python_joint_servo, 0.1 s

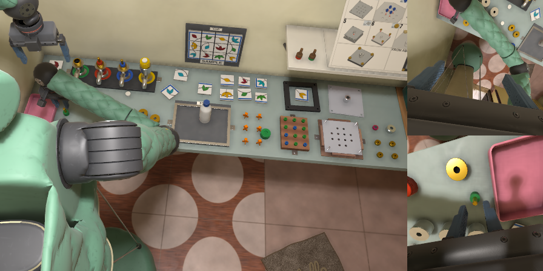R joints 27 15 -56 104 32 -105 70, 599 58 873, 0 0 -100, 18 98 0, 30. L joints 164 -2 -140 135 -17 33 -126, 444 -36 1347, 0 0 -100, 0 -100 0, 110. Torso joints 896. Camera -303 -366 2200, 47 -10 -88, -11 -99 6
right.servo_j([0.477, 0.270, -0.976, 1.809, 0.550, -1.833, 1.229])
right.gripper.move(0.030)
left.servo_j([2.865, -0.032, -2.436, 2.350, -0.294, 0.576, -2.202])
left.gripper.move(0.110)
torso.move(0.896)

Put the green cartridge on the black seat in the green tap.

right.servo_j([0.474, 0.271, -0.977, 1.805, 0.547, -1.827, 1.227])
